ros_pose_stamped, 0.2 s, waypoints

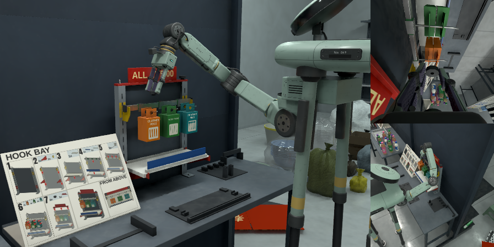R 652 333 429, -3 44 -90, -100 -6 0, 30. Base. Camera -484 1251 575, 71 -68 -19, -69 -72 0
pose: {position: {x: 0.6520, y: 0.3330, z: 0.4292}, orientation: {x: -0.709, y: 0.668, z: 0.164, w: 0.154}}
gripper: {position: 0.0299}
base: {forward: 0.0000, left: 0.0000, turn_left: 0.000}

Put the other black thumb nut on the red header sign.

pose: {position: {x: 0.6522, y: 0.3333, z: 0.4289}, orientation: {x: -0.709, y: 0.669, z: 0.163, w: 0.153}}
gripper: {position: 0.0208}
base: {forward: 0.0069, left: 0.0333, turn_left: 0.001}
